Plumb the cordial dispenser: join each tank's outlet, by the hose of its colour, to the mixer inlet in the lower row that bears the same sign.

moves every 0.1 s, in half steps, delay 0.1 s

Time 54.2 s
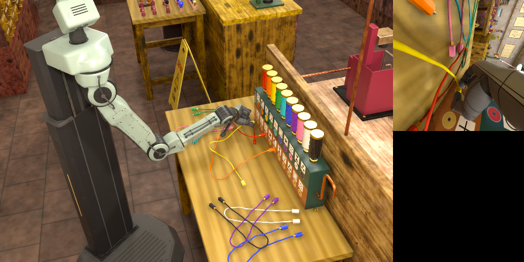C538 R552821678583555512478513597002t524541629i525570631m508554574r486552566e437796607

R504498500500498500500
R509494500501494502500
R510494501501494502500
R508498502
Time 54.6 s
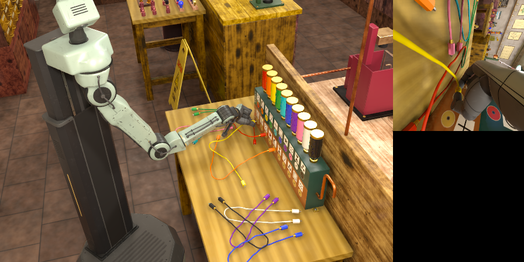C538 R554820678582555514475512596002t524541628i525570630m508554575r486552566e439795607

R508500502
R507500501
R507500501
R507500501500498500500t501509496i501491495r500500501
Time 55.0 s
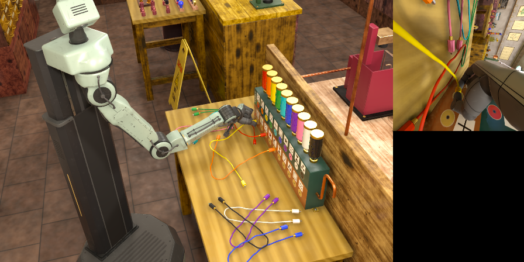C538 R555821678582555515474512596002t524541628i525570630m508554575r486552566e441794608

R507500501500496500500t501511495i501489494
R509500500500496500500t501514494i502487493
R509500500500496500500t501516493i503485492
R512498500t501518491i503483490
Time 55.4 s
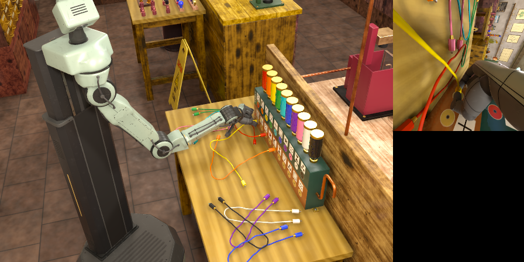C538 R556821678581555517472512595002t524541628i525570630m508554575r486552567e442793608

R513500502500498500500t502520490i502481488
R515502503500498500500
R517500502500498500500
R520500503500498500500
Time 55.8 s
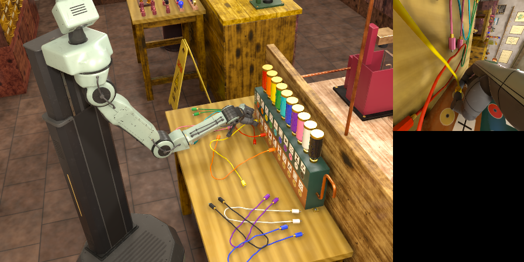C538 R556820678581556519470512595002t525541628i525570630m508554575r486552567e443793608

R520502503
R519502501t499520489i504481489
hold
hold
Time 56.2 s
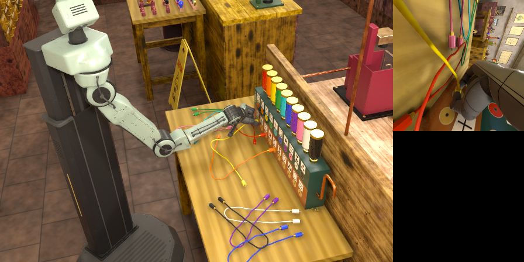C538 R558820679581556520469512594002t526541628i524570630m508554575r486552567e445792608

hold
R503500498
R497500499t500516492i503485492
R497500499t500505497i501495497
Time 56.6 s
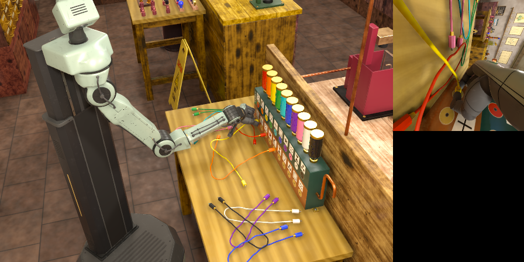C538 R557820679581556519469512594002t525541628i524570630m508554575r486552567e445792608

Rt501500500i500500499
Rt501499500
Rt501498500i500501500
R498500501
Rt500496500i500503500
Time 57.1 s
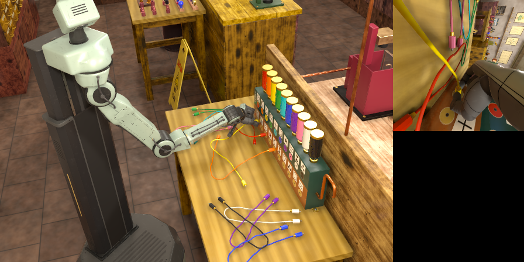C538 R557820679581556519469512594005t525539628i524572630m508554575r486552567e444792608

Rt500496500i499504500
Rm500500501r500500501
R500500500t499499500i500502500m500499506r500498505
Rt498500500i500501500m500499507r500497508
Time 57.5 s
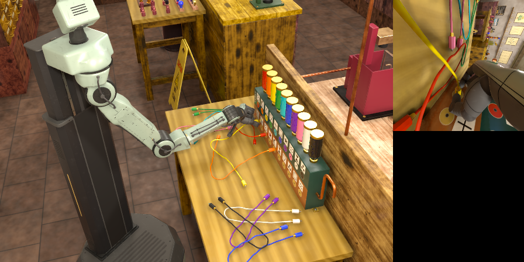C538 R557820679581556519469512594011t525535628i524576630m508554576r486552568e444792608

Rm500500507r500497508
Rt498500500m500500507r500499506
Ri500501500m500499506r500499504
R501500497m500499505r500500503
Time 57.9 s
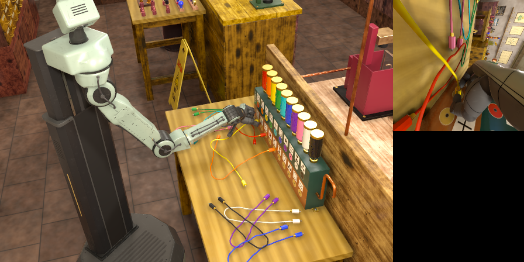C538 R557820679581556519469512594010t523535628i524576630m508553586r486549577e444792608

R499498498
R493492495
R487484489t499498500i499502500
R486478478500508504500
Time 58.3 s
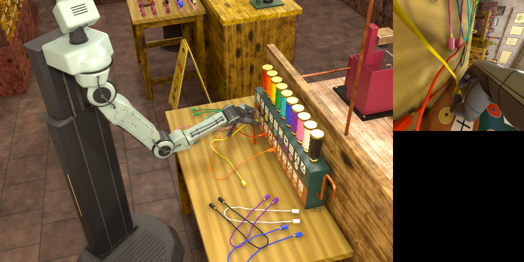C538 R556819678581556519469512594010t523535628i524577630m508552589r486549579e444793607

R487476468499516507500
R487480461498524513500
R491482455497530515500
R493484451498534517500
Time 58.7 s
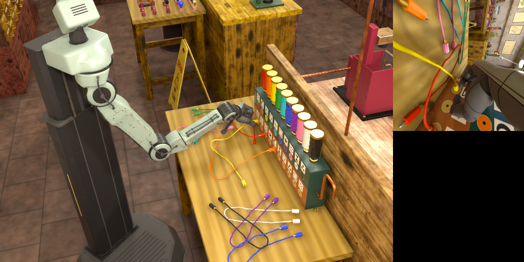C538 R553815670578562508482511598013t522534628i523579630m508552589r486549579e440795606

R495488450500534516500
R498490448500534516500
R498490448501534518500
R498492448503534517500
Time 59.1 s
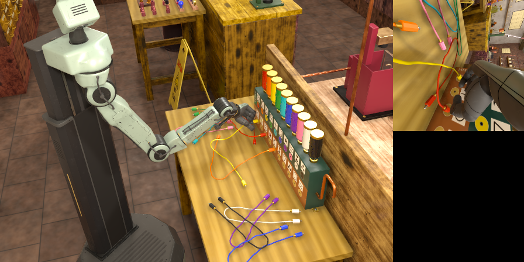C538 R552813658569571489506510599013t522534628i523579630m508552589r486549579e439796605

R500492447504532516500
R500494447504532516500
R502494446504532516500
R503496448506532515500
